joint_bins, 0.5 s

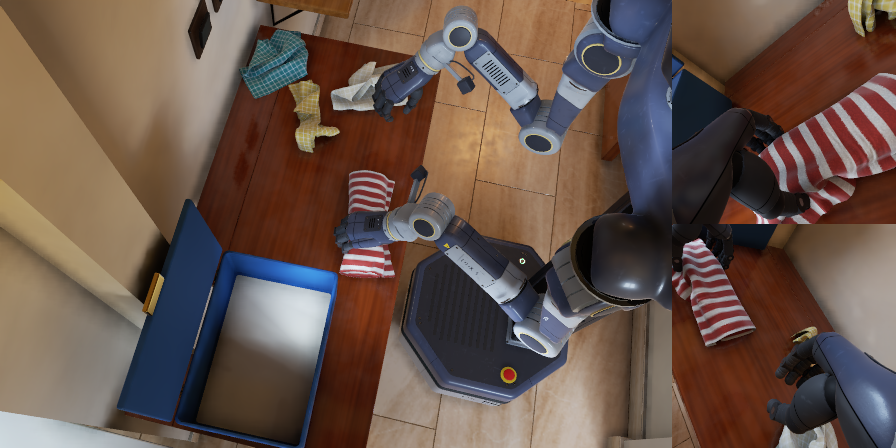R joints 22 7 -8 117 28 -97 -38, 409 -196 114, -1 0 -100, 82 57 -1, 26, tips 15 27 124, 21 67 125, 4 67 126, -13 68 122, -28 70 109. L joints 28 -3 -54 108 -20 -72 30, 424 79 38, 2 -2 -100, -100 -7 -1, 63, tips 17 -6 125, 21 -84 125, 4 -82 125, -13 -80 121, -28 -79 109. Torso joints 619. Base. Camera 402 538 1233, 7 -37 -93, -97 -23 2

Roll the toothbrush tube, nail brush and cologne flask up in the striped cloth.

128 128 128 128 128 128 128 69 128 128 128 128 128 128 128 128 128 128 128 128 128 128 128 129 134 130 138 140 117 126 126 128 128 128 128 128 128 128 128 128 128 128 128 128 128 128 128 128 128 128
